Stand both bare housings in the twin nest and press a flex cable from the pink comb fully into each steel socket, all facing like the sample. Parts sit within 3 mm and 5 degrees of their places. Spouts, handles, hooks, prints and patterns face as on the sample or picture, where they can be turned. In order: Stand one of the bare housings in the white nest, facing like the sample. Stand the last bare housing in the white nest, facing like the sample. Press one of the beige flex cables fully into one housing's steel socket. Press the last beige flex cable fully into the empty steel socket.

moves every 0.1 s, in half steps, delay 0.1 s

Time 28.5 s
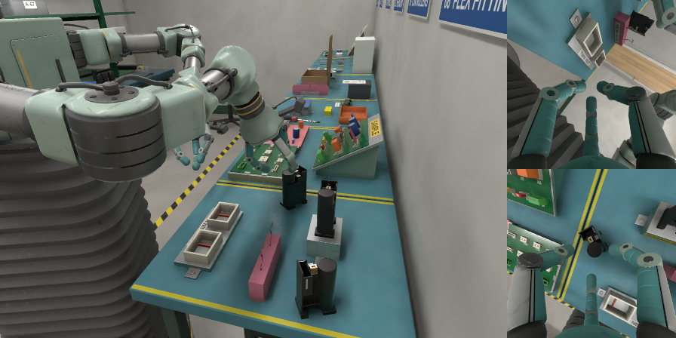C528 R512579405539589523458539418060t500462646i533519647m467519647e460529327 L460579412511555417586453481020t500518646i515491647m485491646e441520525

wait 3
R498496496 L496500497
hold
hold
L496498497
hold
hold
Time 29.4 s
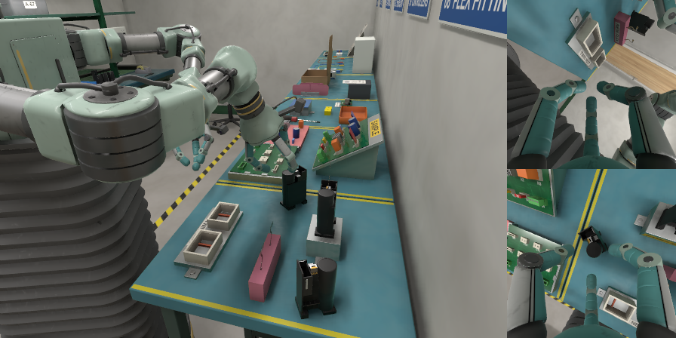C528 R512579405539589523458540418060t500462646i533519647m467519647e459529327 L460580412511555417586453481020t500518646i515491647m485491646e441521525

R502512504
R509526509
R516544514
R521552514
R521554514
R518548513
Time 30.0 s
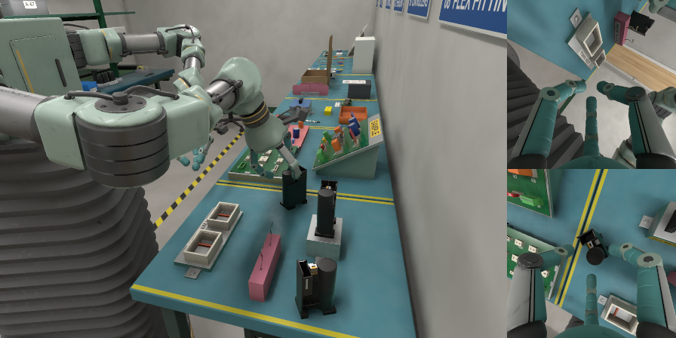C528 R515585407539589523458539418060t500462646i533519647m467519647e460533330 L460580412511555417586453481020t500518646i515491647m485491646e441521525

R515538510
R510528506499502498500
R506516503
hold
R500500500500500500500
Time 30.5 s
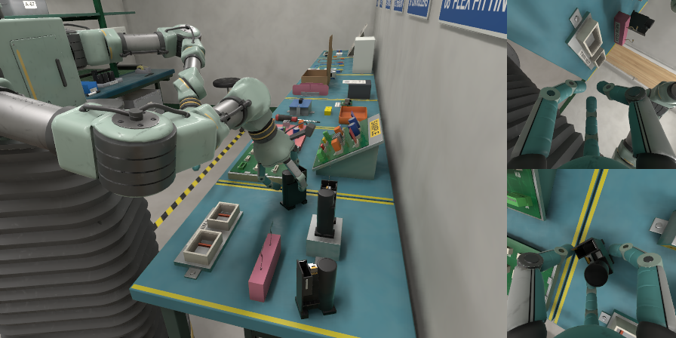C528 R518594409540589522458539418060t500462646i533519647m467519647e460538334 L460580412511555417586453481020t500518646i515491647m485491646e441521525

R497498499t500504500i496498500m504498500
Rt500505500
Ri496498500m504497500
Rt500505500i496498500m504497500
Rt500504500i496498500m504497500
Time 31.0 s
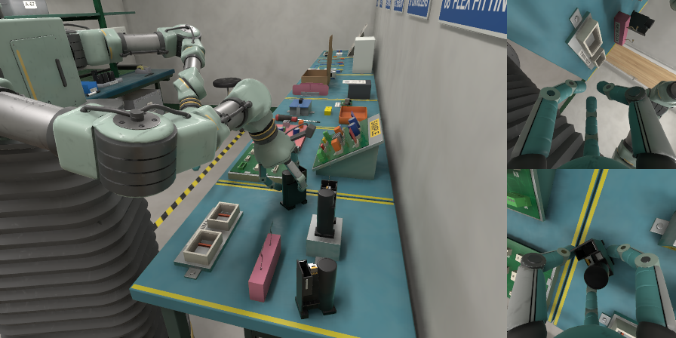C528 R519594409540589522458539418052t500467646i529517647m471517647e460538334 L460580412511555417586453481020t500518646i515491647m485491646e441521525

Rt500505500i496497500m504498500
Rt500504500i496497500m505498500
Rt500505500i500499500m505498500
Rt500502499i496498498m504498498
Rt500504498i491496497m507496497
Rt500504498i488495496m508496497
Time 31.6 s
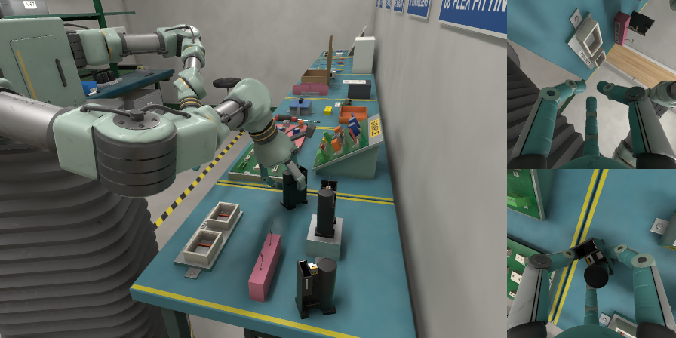C528 R518594409540589522458539418041t500473647i527515647m476514647e460538334 L460580412511555417586453481020t500518646i515491647m485491646e441521525

Ri490495497
Rm508498498
Rm508499498
hold
Ri491496497
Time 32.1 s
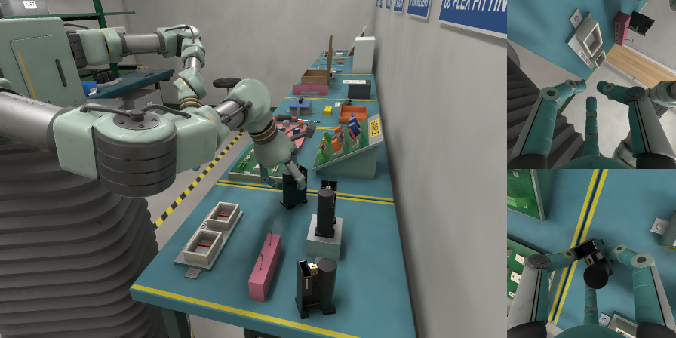C528 R518594409540589522458539418039t500474646i525514646m476512646e460538334 L460580412511555417586453481020t500518646i515491647m485491646e441521525

R497494499
R497476499
R492458498500498500500m508499497
R476444490500488500500
R456444481502478499500
R435450471502468499500m508500498
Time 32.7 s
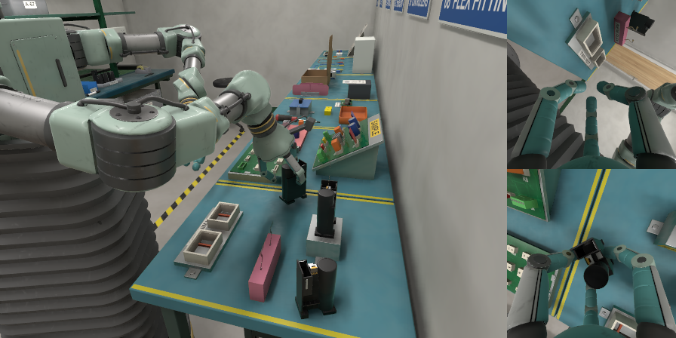C528 R517589408539589523460539417039t500474646i526514646m476513646e460535333 L460580412511555417586453481020t500518646i515491647m485491646e441521525

R424458464501462497500
R416462461499458498500
R413464460499456498500
R414464462500456500500
R414466462500456500500i490497497
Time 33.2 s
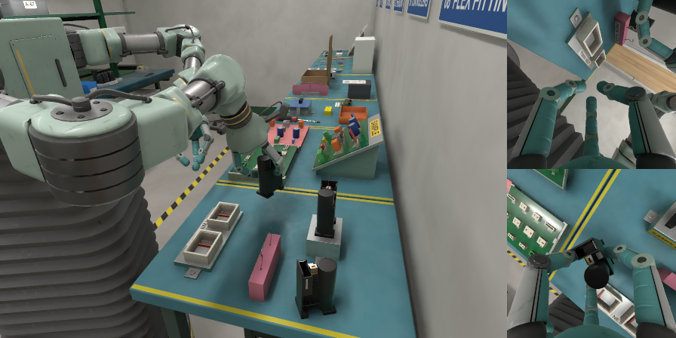C528 R501580401533588533485540410039t500474646i526514646m477513646e455530317 L460580412511555417586453481020t500518646i515491647m485491646e441521525

R414466462500456500500
R414468462502458499500
R419478464502458499500
R426492467500462500500
R447514478500472500500t500502499
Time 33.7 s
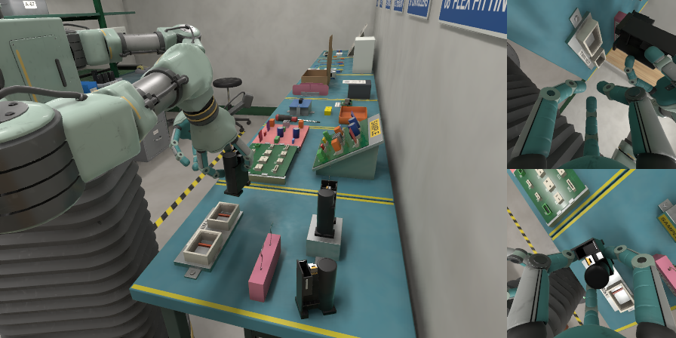C528 R482573393521588543515540410039t500474646i526515646m476513646e445526303 L460580412511555417586453481020t500518646i515491647m485491646e441521525

R469528489
R489526497500494500500
R496514500
hold
hold
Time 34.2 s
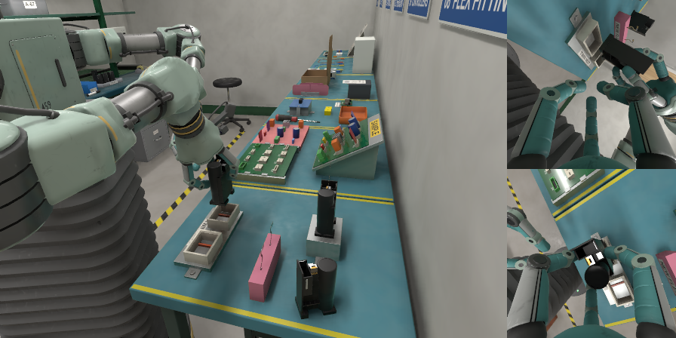C528 R476577391515588545527540412039t500474645i526515646m476513646e442528298 L460580412511555417586453481020t500518646i515491647m485491646e441521525

hold
hold
R497512499497502499500
R497528499494502501500
R496544500494502501500
R496552500496502500500t500502500
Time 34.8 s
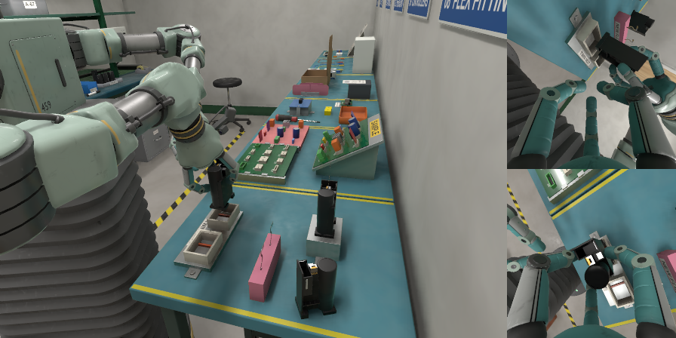C528 R475581390515589543526539411039t500474645i526515646m476513646e442529299 L460580412511555417586453481020t500518646i515491647m485491646e441521525

R496550500
R497544499
R498532501
R498522501
R498512501
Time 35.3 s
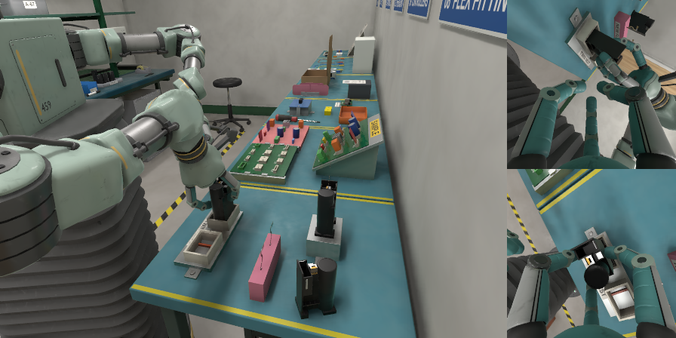C528 R475591390516589542525537411039t500474646i526515646m476513646e442534300 L460580412511555417586453481020t500518646i515491647m485491646e441521525

hold
hold
R496500500498500501500t500501499i492497497m506500498
Rt500501500i497499500m502500500
Rt500499500i500501500m499501500
Rt500498500i501501500m498501500
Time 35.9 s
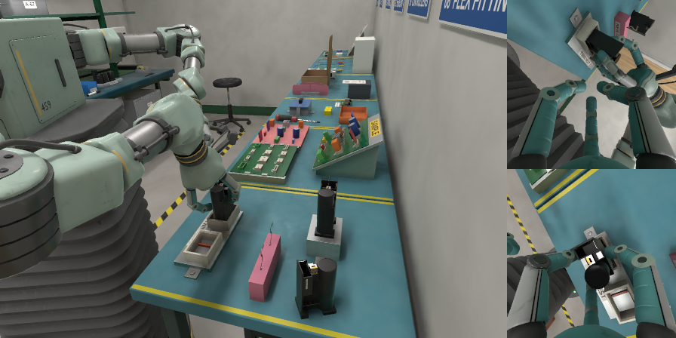C528 R475592390516590542525537411039t500474646i526514647m477513646e442535300 L460580412511555417586453481020t500518646i515491647m485491646e441521525

Rt500496500i502502500m497502500
R498498501t500495500i503502500m496503500
Rt500491501i506504500m493505501
Ri504503500
Rm495503500
Rt500498500
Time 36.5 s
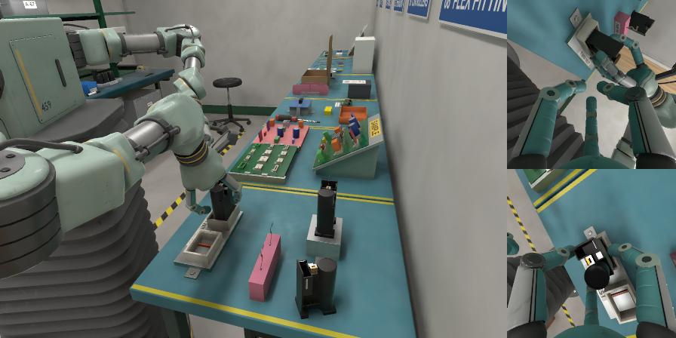C528 R475592390516590541525537411056t500464647i532518647m470518647e442535300 L460580412511555417586453481020t500518646i515491647m485491646e441521525

hold
Rt500499500
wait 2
R494478492
R491458482
R488436473
R490428464
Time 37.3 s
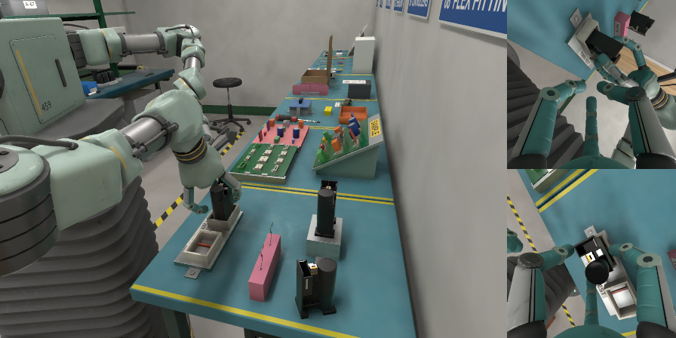C528 R475589389516590541525537411060t500462647i533519647m467519646e441534299 L460580412511555417586453481020t500518646i515491647m485491646e441521525

R501432452497500499500
R521446437493502499500
R545466419487504498500
R564484407482506496500
R573494400479508495500
